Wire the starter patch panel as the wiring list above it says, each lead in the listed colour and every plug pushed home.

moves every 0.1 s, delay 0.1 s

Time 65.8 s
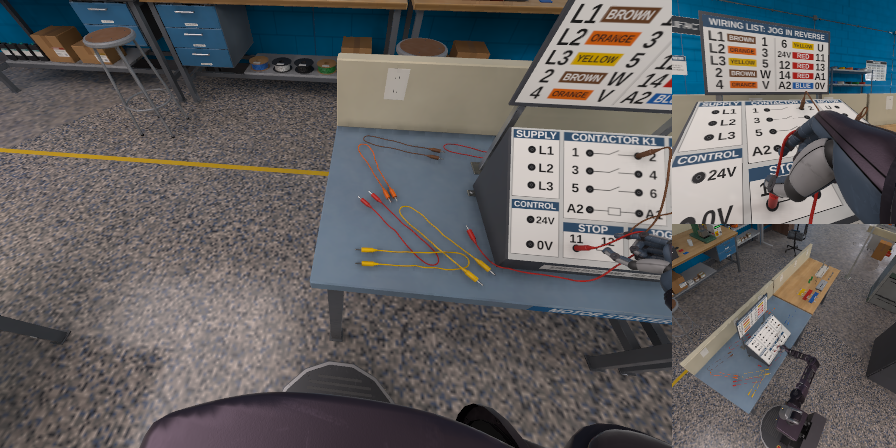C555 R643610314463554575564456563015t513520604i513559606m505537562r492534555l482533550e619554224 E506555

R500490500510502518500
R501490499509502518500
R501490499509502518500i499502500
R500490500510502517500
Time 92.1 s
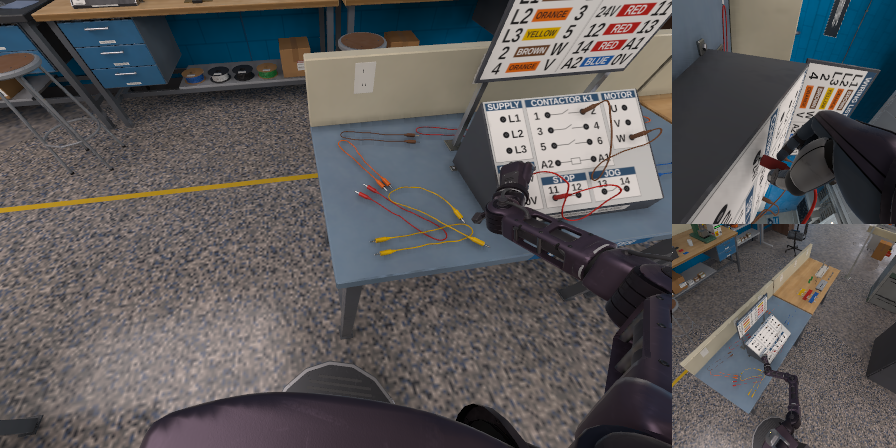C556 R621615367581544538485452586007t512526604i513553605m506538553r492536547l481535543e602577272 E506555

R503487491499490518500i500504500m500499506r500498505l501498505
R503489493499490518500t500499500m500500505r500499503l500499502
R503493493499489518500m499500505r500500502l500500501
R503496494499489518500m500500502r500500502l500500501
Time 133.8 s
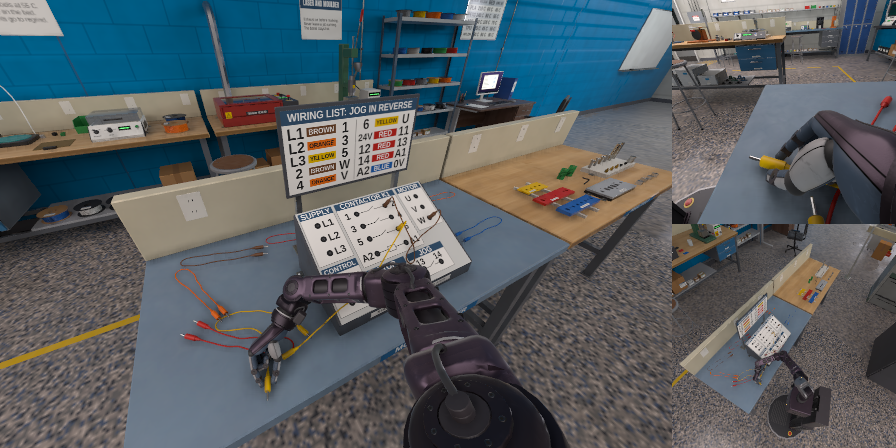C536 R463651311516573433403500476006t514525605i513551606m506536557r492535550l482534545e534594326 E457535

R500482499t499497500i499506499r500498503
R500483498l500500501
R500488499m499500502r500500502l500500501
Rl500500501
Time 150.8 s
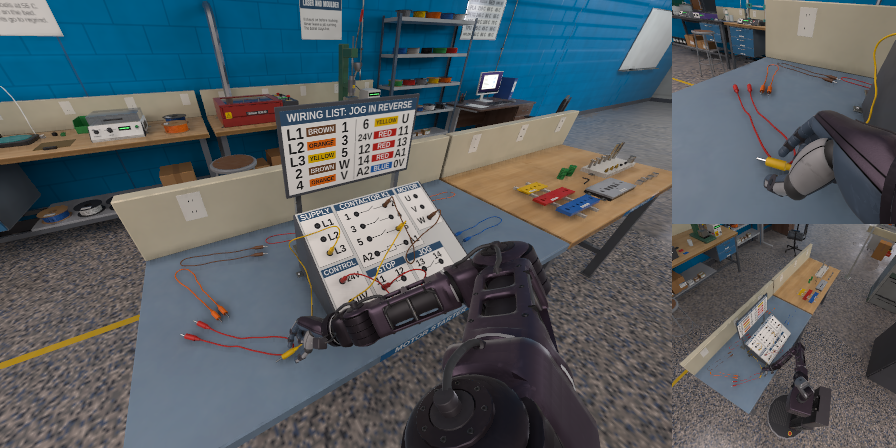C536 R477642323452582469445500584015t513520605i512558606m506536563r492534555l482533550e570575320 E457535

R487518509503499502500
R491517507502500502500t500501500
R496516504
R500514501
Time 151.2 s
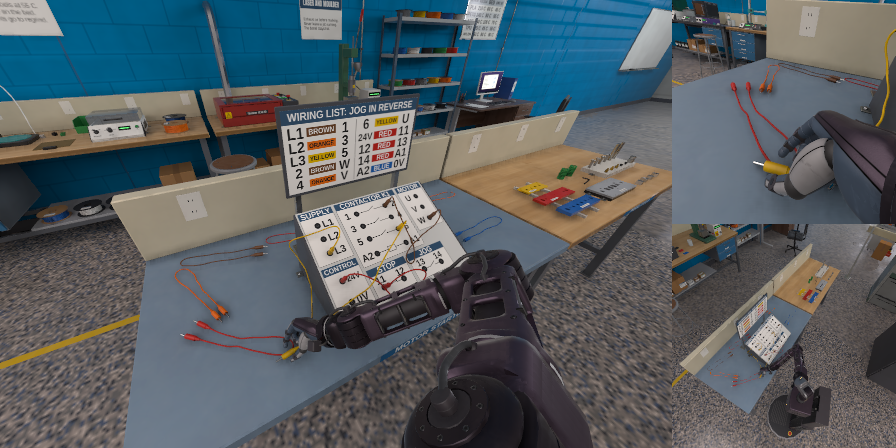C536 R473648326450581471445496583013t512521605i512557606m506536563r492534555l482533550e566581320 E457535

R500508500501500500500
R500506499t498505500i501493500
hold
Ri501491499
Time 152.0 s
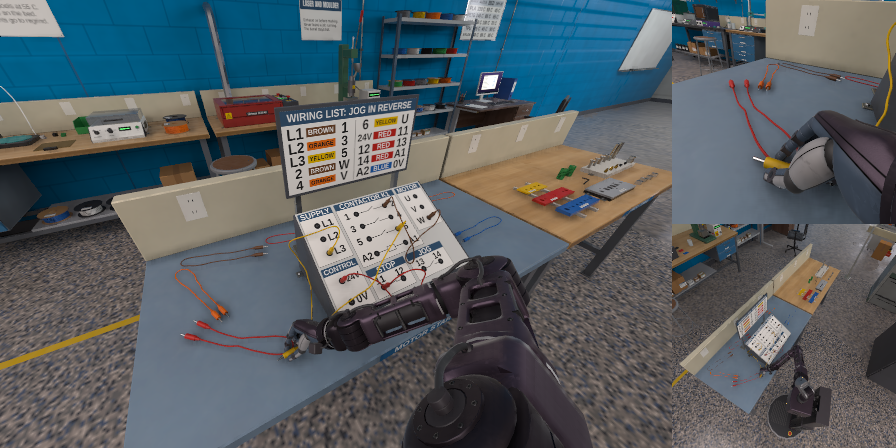C536 R473651327449581471445495583004t516526605i513550607m506536563r492534555l482533550e565584320 E457535

Rt498510497i502487496m499500499
Rt499519493i504479491m500500497r500500498l500500498
Rt500526489i505472486l501500498
Rm500500497r500500497
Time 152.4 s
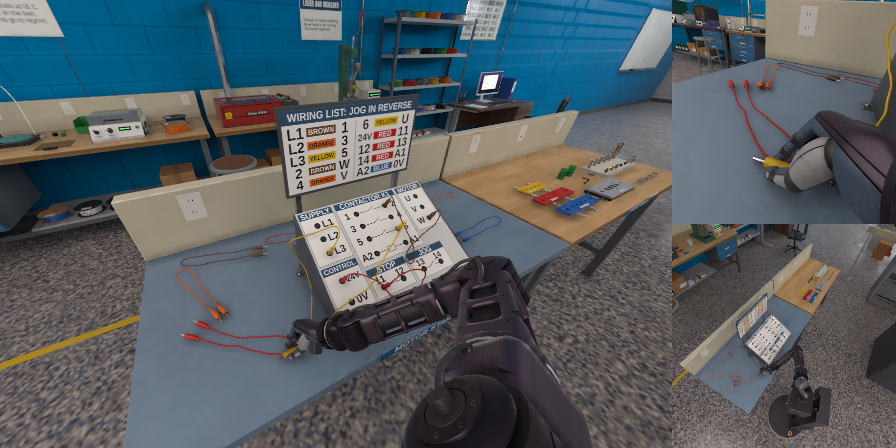C536 R472651327449581472445494583002t516528605i513548607m505536561r492534555l482533549e566584320 E457535

Rm500500497l501500498
Rr500500498
Rm500500497r500500498l500500498
hold
Rm500500497r500500498l500500498
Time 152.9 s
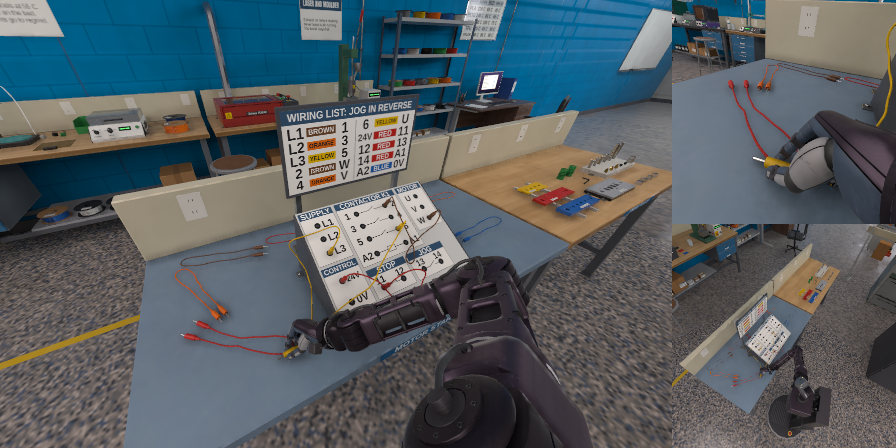C536 R472651327449581472445494583001t516529604i514548606m505536556r492534551l482533546e566584320 E457535

R500498499500500498500
R499484501502501498500t500523490i505474487r500501498l500501498
R498467506507503497500t500523491i505475488m500501498
R500455511512505496500t499516494i504481492r500501498
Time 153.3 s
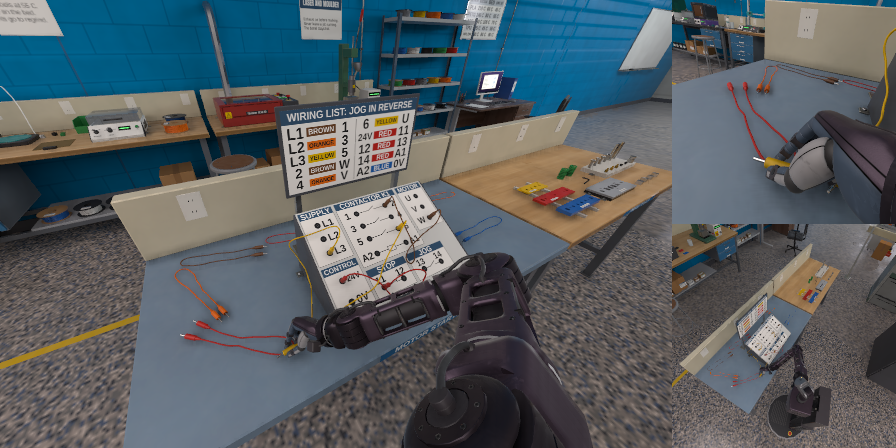C536 R473647328450583474446493584001t516529604i513548606m505536554r492534549l482533544e566582320 E457535

R501450515515507495500t498511497i502486495l500501499
R502450518517507494500r499501499
R502451520517507494500
R502453521517507495500t501515495i503485494r500501500
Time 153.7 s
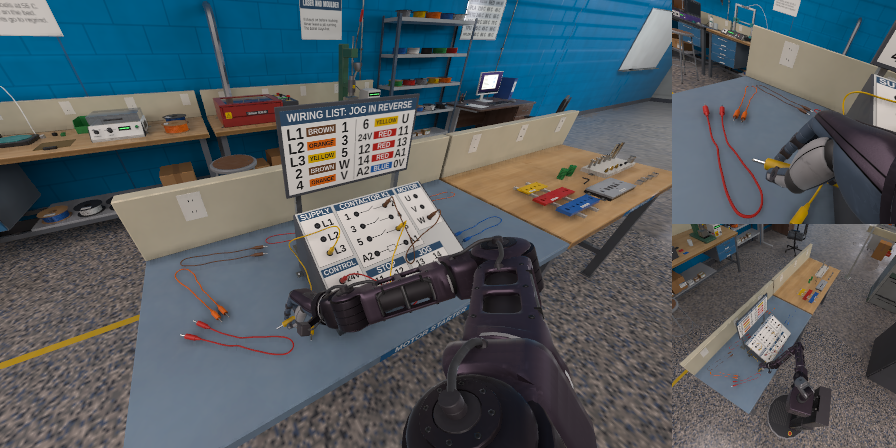C536 R473628335455589497452479585003t514527605i513547606m505537553r492535547l482535543e569574321 E457535

R503452523517508495500t501513496i502488496
R503453523517508494500t501514495i502487495
R503455523516507494500t501516494i502485494
R503456525517507495500t501518494i503482493e497491504
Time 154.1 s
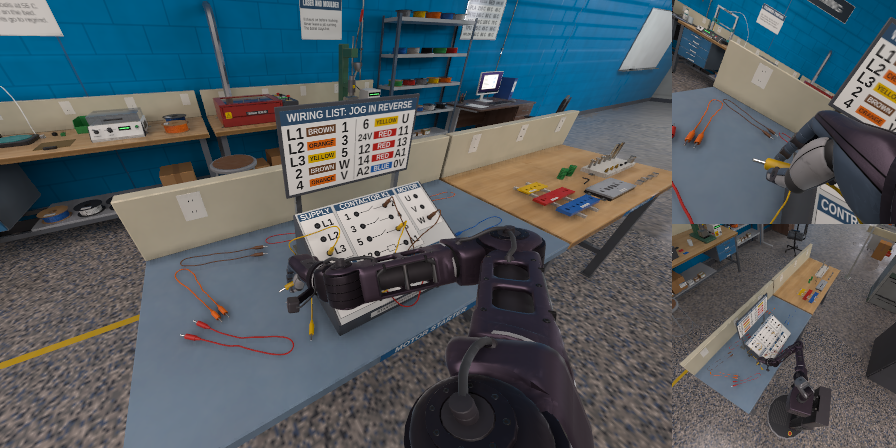C536 R475608346463590523459462583003t514527605i513548606m505537553r492536547l482535543e569570322 E457535

R504457528517507495500t501512497i502487496r499501499e495491504
R504458531517507494500e493492505
R505462533517507494500t502512496
R505467536517508495500t502513496i502486495
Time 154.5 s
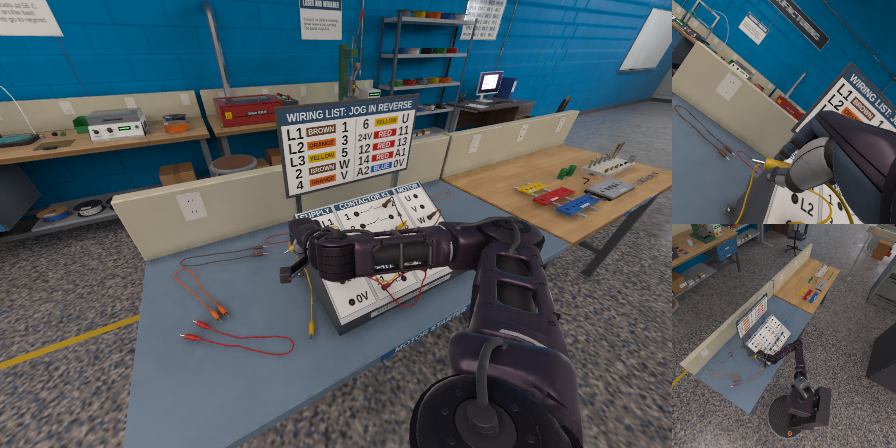C536 R477591359473584546463446576003t514527605i513548607m505537553r491536547l482535543e566566324 E457535

R507473541517508495500t502516495i503484494
R507481545517507495500t501518494i503482493
R507489548517507494500t501520493i503480492
R508497549517508494500t502522492i502478490
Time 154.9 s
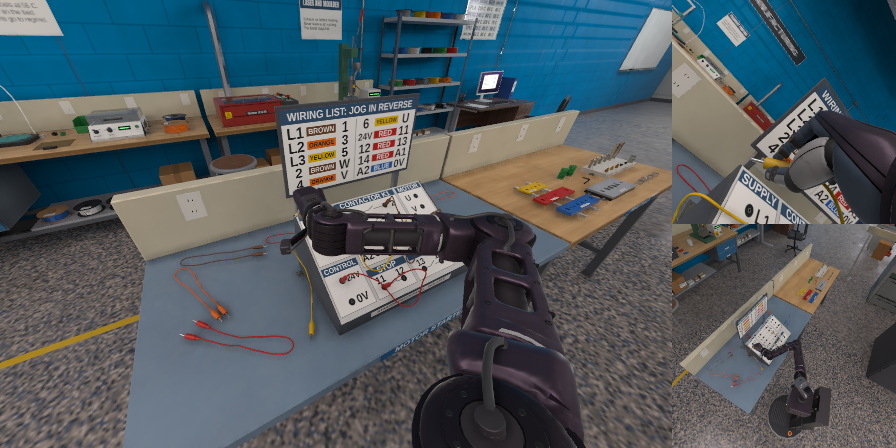C536 R480580377484572567467432565002t515528605i517547607m505537553r491536547l482535543e564566325 E457535

R508500547517507495500t503523490i501476488
R507501543515506495500
R505500531511504497500i504477489
hold
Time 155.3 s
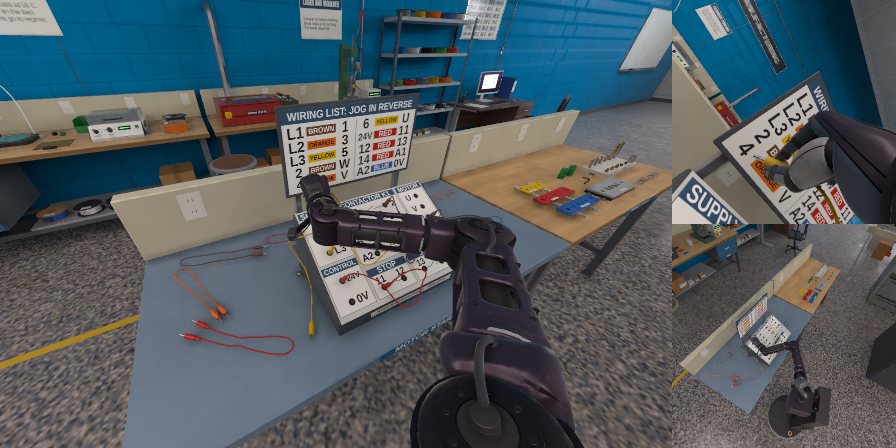C536 R484579396496557582467422553002t517528605i513547606m505537553r491536547l482535543e559569327 E457535

R500500502t499519493i504480492
Rt498513496i502486495
Rt497511497i502488496
hold
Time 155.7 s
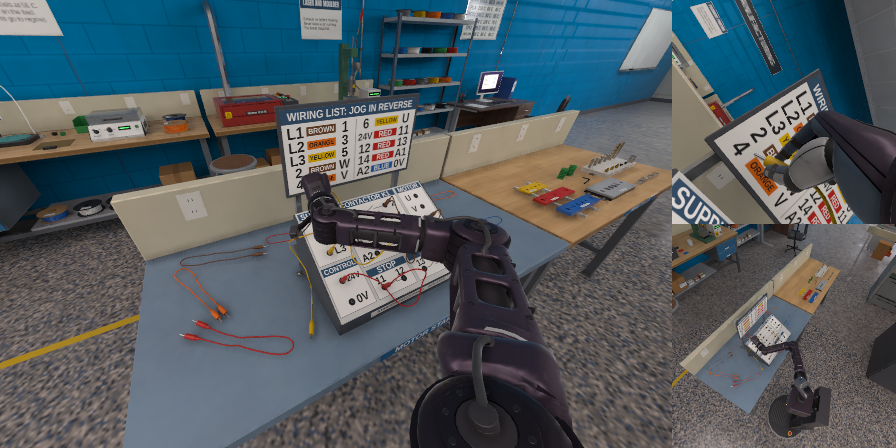C536 R484579398497555584467420551002t517528605i513548607m505537553r491536547l482535543e558570328 E457535

hold
Rt499512496
hold
hold
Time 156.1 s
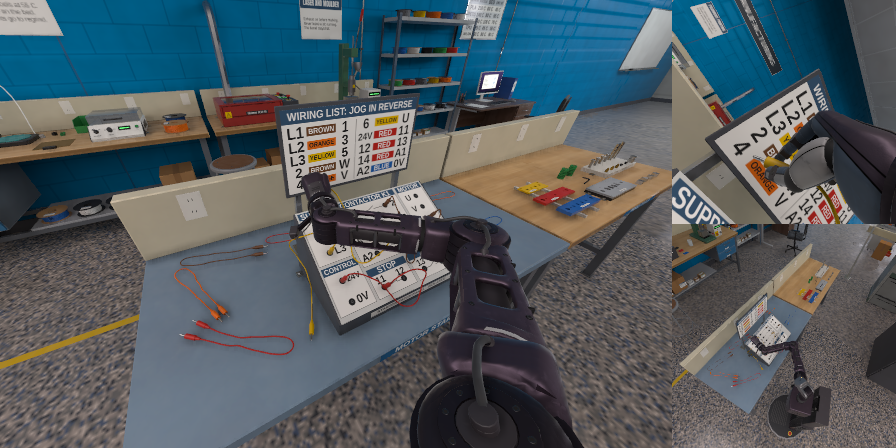C536 R484579398497555584467420551002t516528605i513548607m505537553r491536547l482535543e558570327 E457535

hold
hold
hold
hold
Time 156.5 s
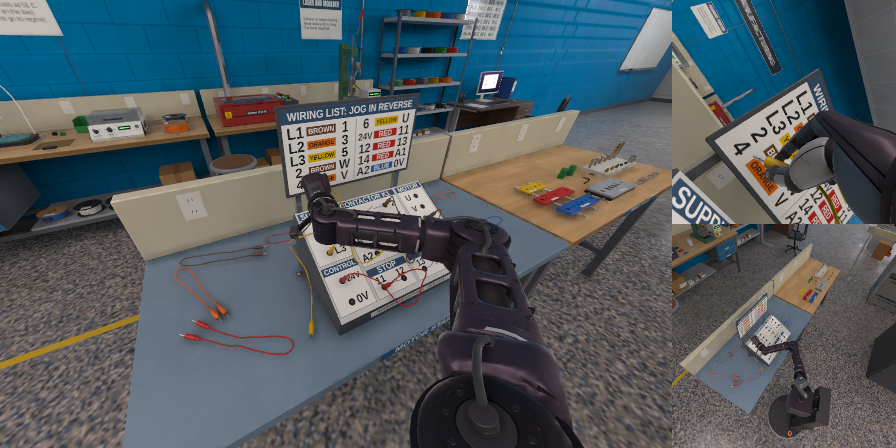C536 R484579398497555584467420551002t516528605i513548607m505537553r491536547l482535543e558570327 E457535

hold
B496495500
B490485500
B481473500
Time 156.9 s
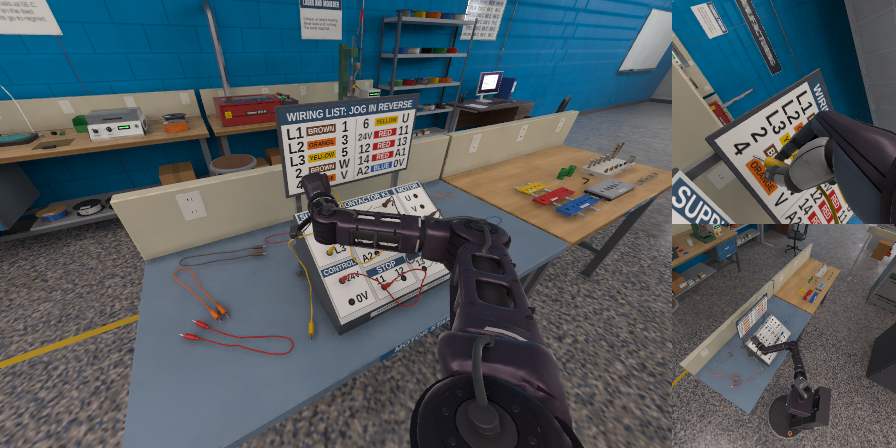C536 R485579398497555584467421551002t516528605i513548607m505537553r491536547l482535543e559570327 E457535

B474463500
B468454499
B465449499
B462446500
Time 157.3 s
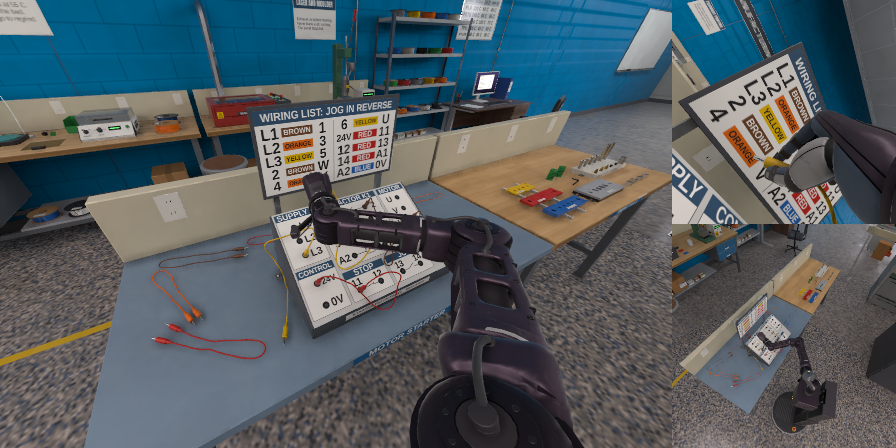C536 R485579399497555584467420551002t516528605i513548607m505537553r491536547l482535543e555570327 E457535

B462446500
R498499497 B463448500
B466452499
B471459500
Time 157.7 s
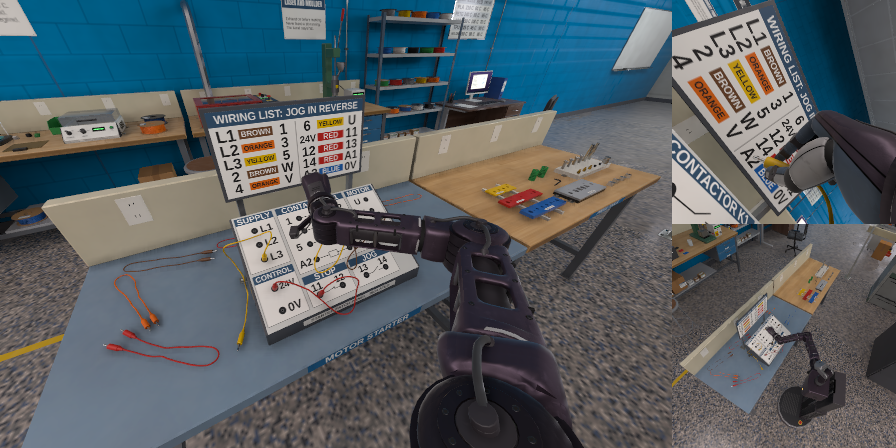C536 R484579398497555584467420551002t516528605i513548607m505537553r491536547l482535543e554570327 E457535

B478468500
B485478500
B493489500
hold
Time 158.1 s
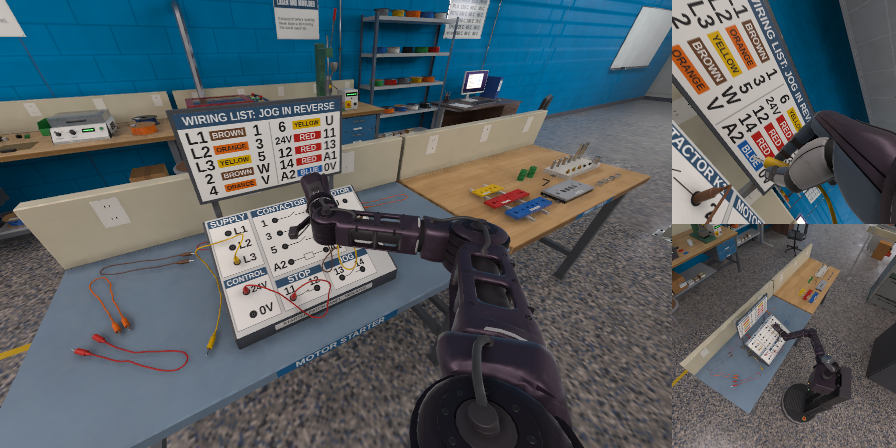C536 R483579398497555584467420551002t516528605i513548607m505537553r491536547l482535543e556570327 E457535

hold
hold
hold
hold
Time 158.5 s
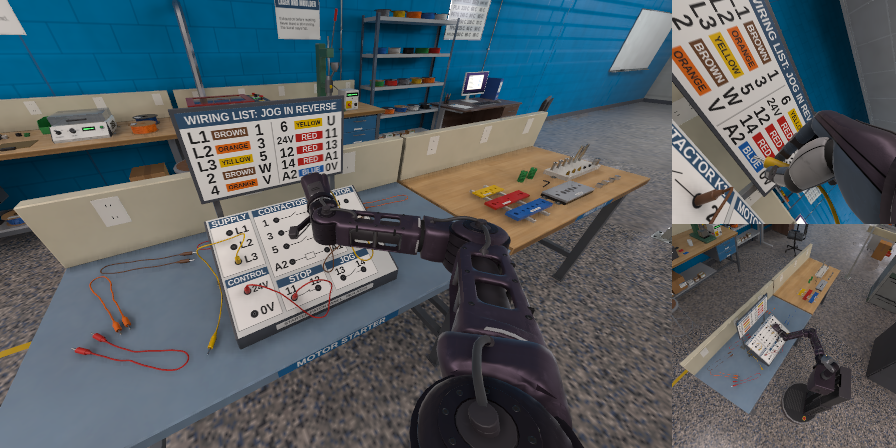C536 R484579398497555584467420551002t516528605i513548607m505537553r491536547l482535543e558570328 E457535

hold
hold
hold
hold
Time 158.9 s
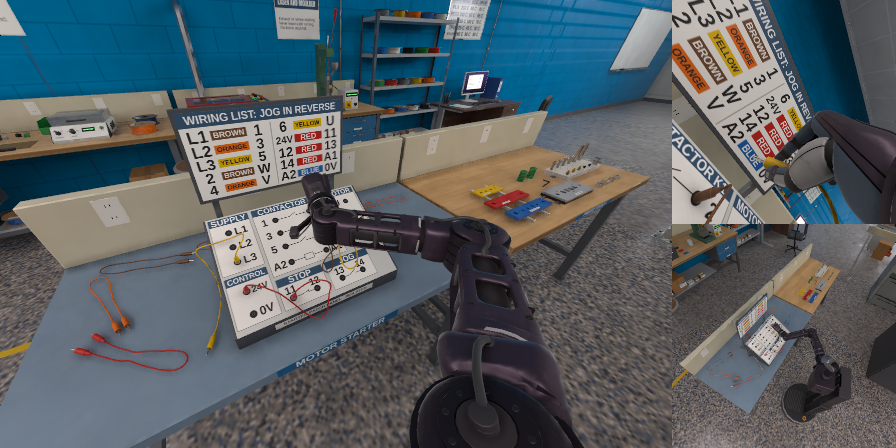C536 R484580398497555584467420551002t516528605i513548607m505537553r491536547l482535543e558570327 E457535

hold
hold
hold
hold
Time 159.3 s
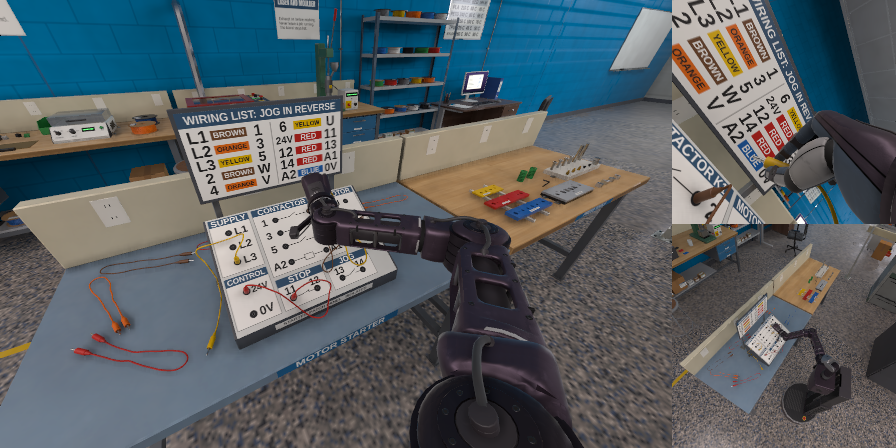C536 R484580398497555584467420551002t516528605i513548607m505537553r491536547l482535543e558570327 E457535

hold
hold
hold
hold
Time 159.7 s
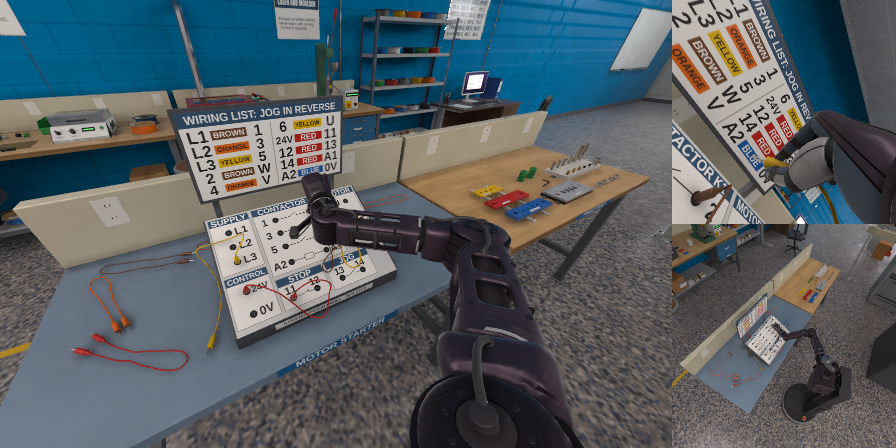C536 R484580398497555584467420551002t516528605i513548607m505537553r491536547l482535543e558570327 E457535

hold
hold
R501498500500501499500
R509492508498504497500
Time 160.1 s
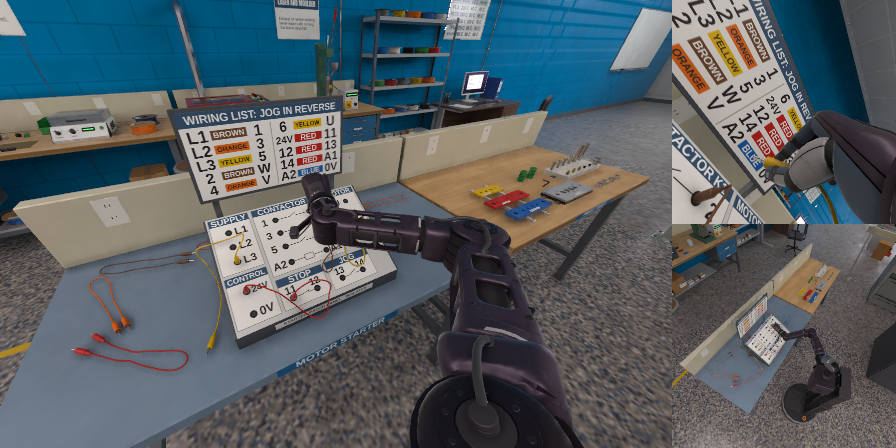C536 R484580398497555584467420551002t516528605i513548607m505537553r491536547l482535543e558570327 E457535

R518484517495509495500
R526480525493513492500t498512496
R530483528492514490500
R532496529492515490500
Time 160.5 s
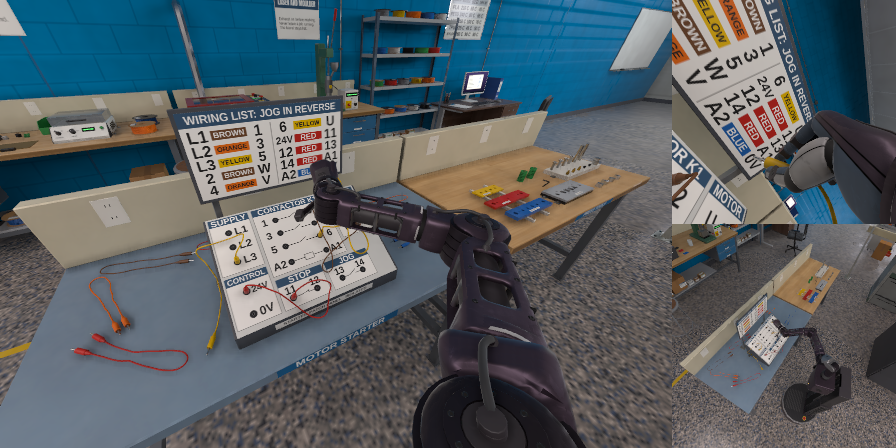C536 R493574406513560579468427561002t516528605i513548607m505537553r491536547l482535543e557568328 E457535

R531510529492515490500t499514495i502485494
R527523527492515490500t500516494i503483493
R523532526491516490500t500519493i503481492
R516538524491516490500t501521492i504480491e467509508
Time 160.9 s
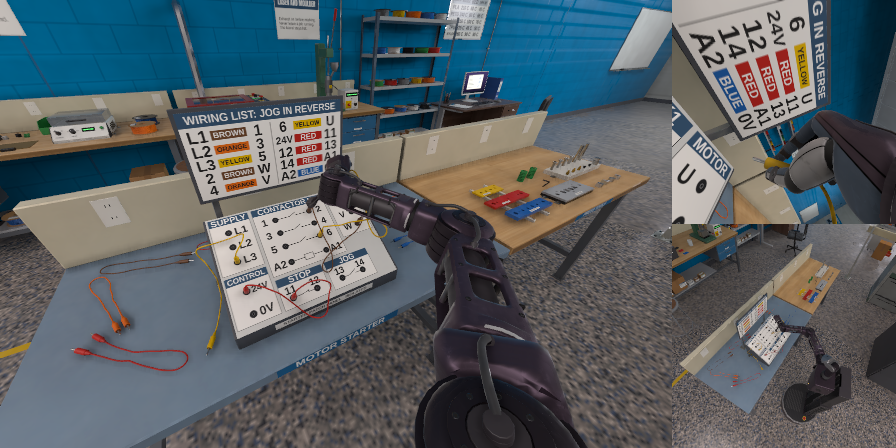C536 R506580418537565566473440575002t515528605i515547606m505537553r491536547l482535543e552567330 E457535

R509540523492515490500t502522491i501477489e459508508
R502535519494511492500t504523491i502476489
R498528515497507495500i505477490
R497517507499503498500
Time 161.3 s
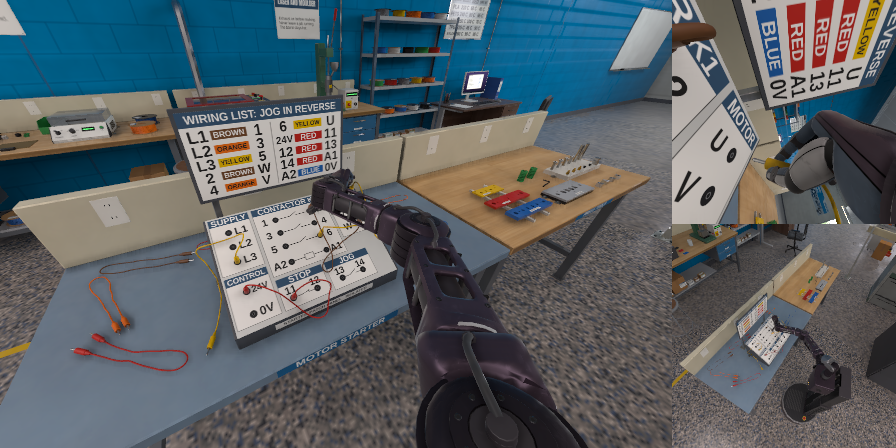C536 R510595427556566550481451585002t515528605i513547606m505537553r491536547l482535543e537571333 E457535

R498506501500501499500
Rt501520492i504480491
Rt500513496i503485495
Rt499511497i502488496
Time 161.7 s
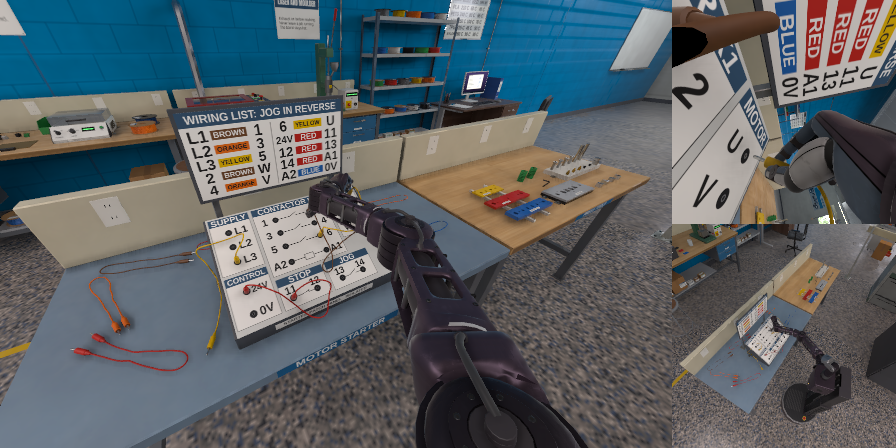C536 R509598428558565549482452586002t516528605i513548606m505537553r491536547l482535543e531572333 E457535

hold
Rt499512496i501487495
R500499498
hold
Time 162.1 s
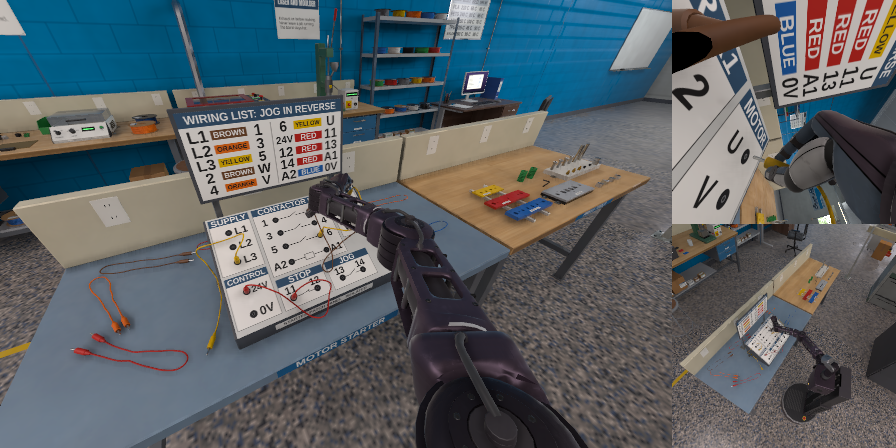C536 R509598428558565549482452586002t516528605i513548606m505537553r491536547l482535543e531572333 E457535

hold
hold
hold
hold
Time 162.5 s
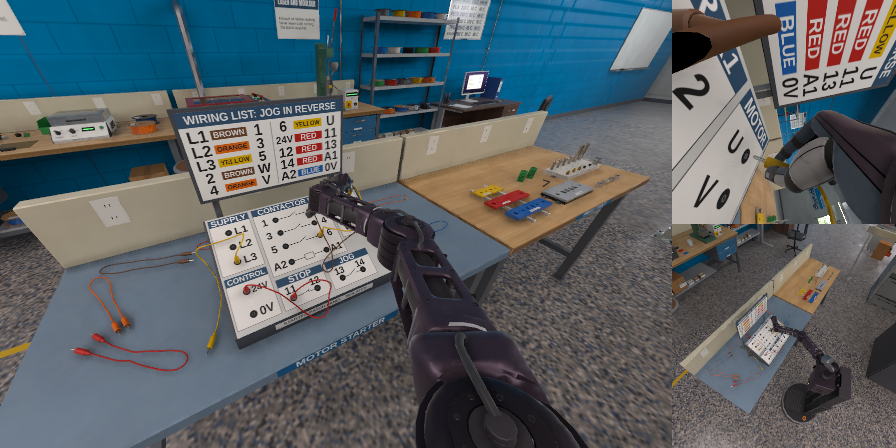C536 R509598428558565549482452586002t516528605i513548606m505537553r491536547l482535543e531572333 E457535

hold
hold
hold
hold
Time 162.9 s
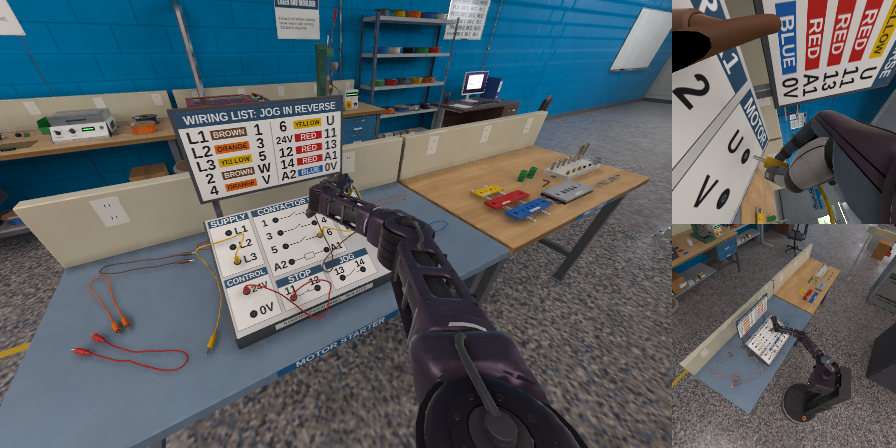C536 R509598428558565549482452586002t516528605i513548606m505537553r491536547l482535543e531572333 E457535

hold
R500500500496500498500
R500500500493500496500
R499501500
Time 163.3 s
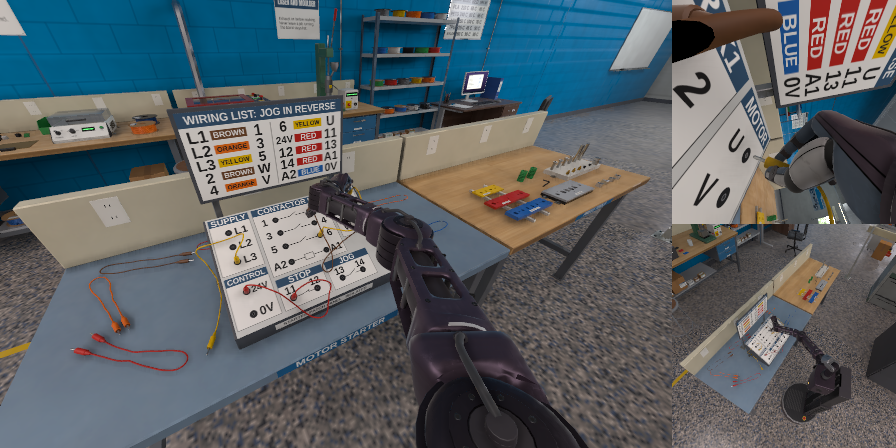C536 R509598429559566547481455587002t516528605i513548606m505537553r491536547l482535543e530572333 E457535

R499501500498501498500
R499503500
R499503500500500500500
R499504501
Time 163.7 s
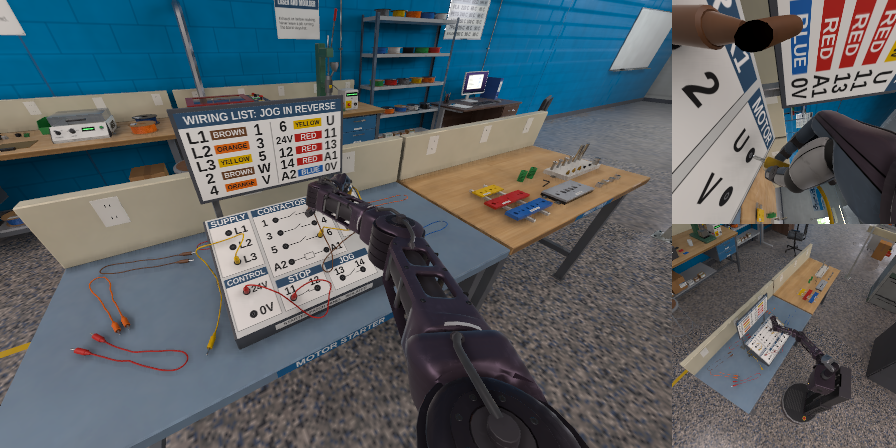C536 R509599429561566544481458589002t516528605i513548606m505537553r491536547l482535543e527572333 E457535

R499504501
hold
hold
hold
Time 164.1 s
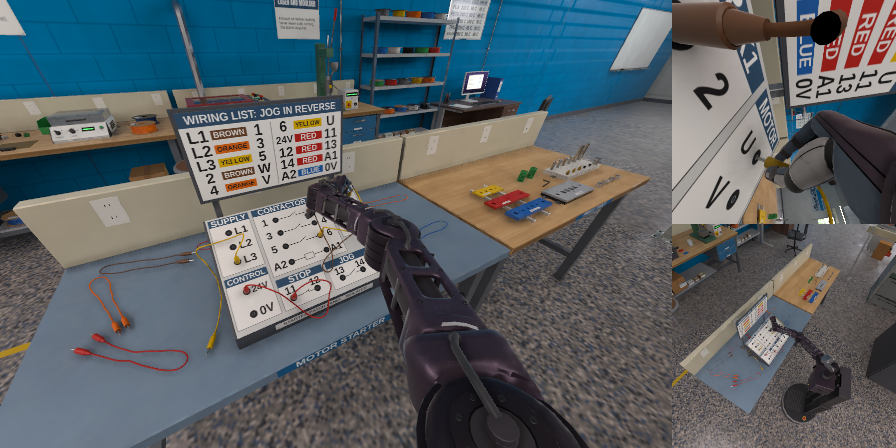C536 R509601430561566544481458589002t516528605i513548606m505537553r491536547l482535543e525573333 E457535

hold
hold
hold
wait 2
R500500499
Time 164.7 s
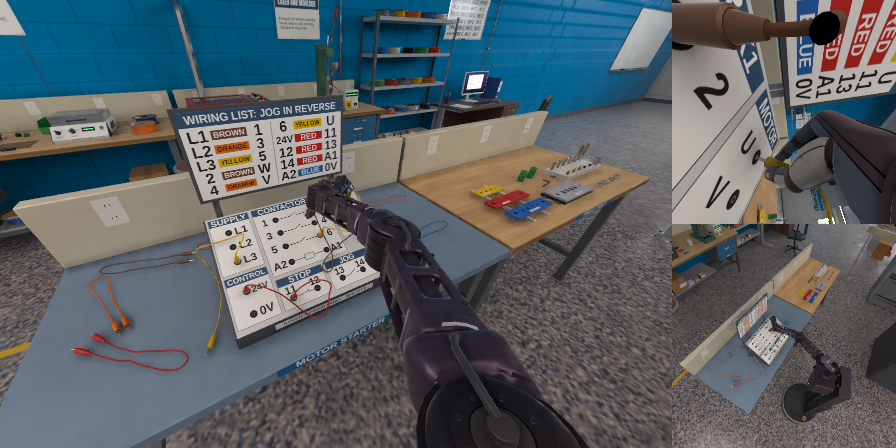C536 R509601430561566544480458589002t516528605i513548606m505537553r491536547l482535543e525573333 E457535

R499501499
R498503500
R499503500
R499504501t500514495i503485495
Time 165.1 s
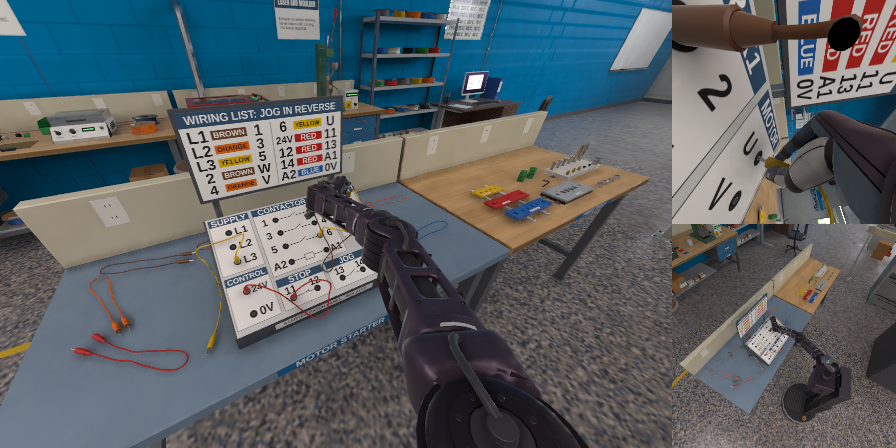C536 R508601430560566544481458589002t515528605i513548606m505537553r491536547l482535543e524573334 E457535

R499504501t501516495i503483494
R498504501t501518493i503481492
Rt501519493i503478491
Rt501521491i503476489
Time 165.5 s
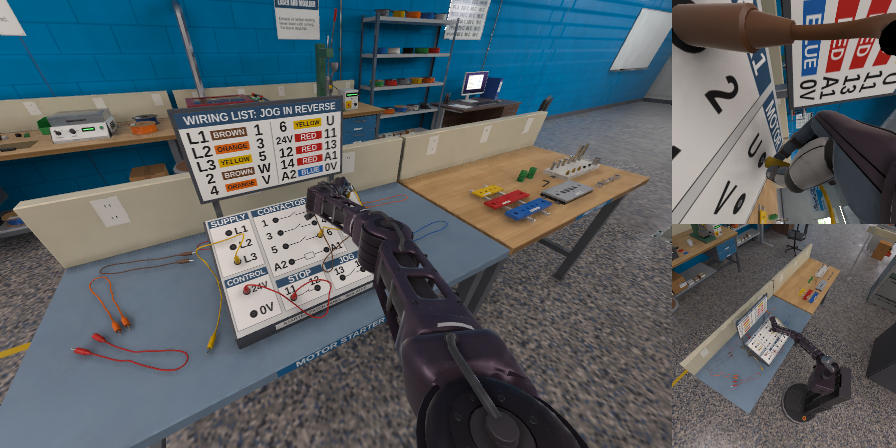C536 R508602431561566545481458589002t515529605i516548607m505537553r491536547l482535543e522573333 E457535

Rt501522491
Rt502522491
hold
hold
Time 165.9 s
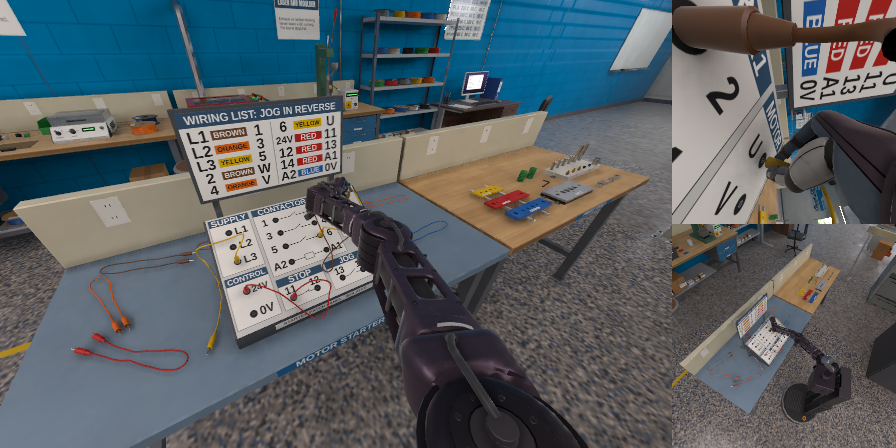C536 R508603431560566545481458589001t515529605i514548607m505537553r491536547l482535543e522573333 E457535

R500499498t501511497i502487496
R501498498t499500500i500499500
R501497498t500498500i500502500
R501496497500500501500t500496500i500504500
R503491494500497507500t499491499i499512498m500500502r500500501l500500501
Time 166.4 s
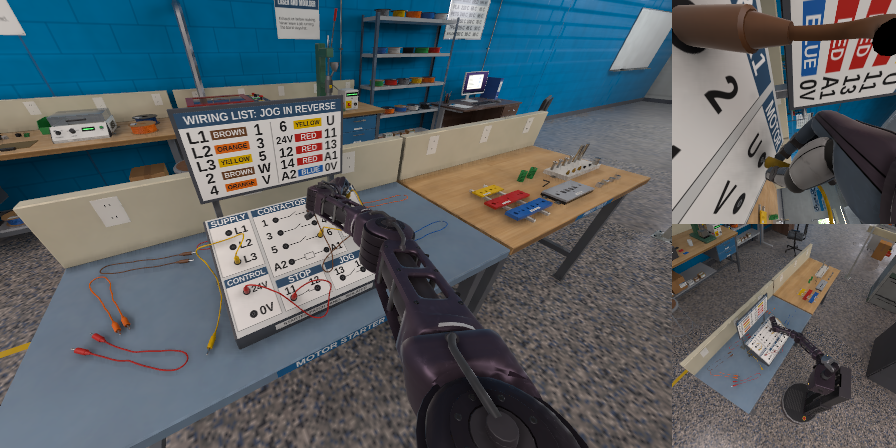C536 R508602431560566544480458589004t515527605i513550607m505537553r491536547l482535543e523573333 E457535

R505486491500493513500t498490499m500498503r501497503l501498502
R508484489500491517500t498496500i499506499m500499506r500499504l500498504
R508485489500491518500m500500505r500498504l500499503
R506491490500491518500i500499500m500500505r500499505l500500502
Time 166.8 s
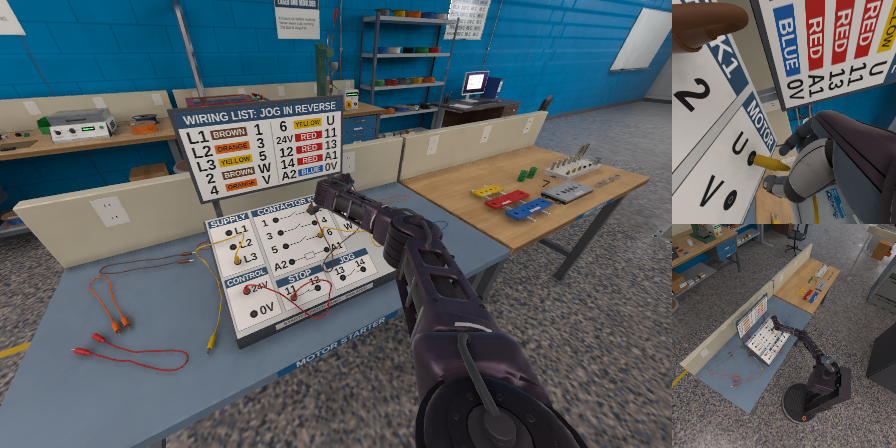C536 R509598428546574548480456587017t513518604i513560605m506536556r492534549l482533545e536572333 E457535

R504497492500491517500i500499500m500500504l500501503
R503501493500491517500i500499500m500500502r500501503
R504502493500492517500m500501502r500500501l501500501
R504503493500492517500r500500501l501500501
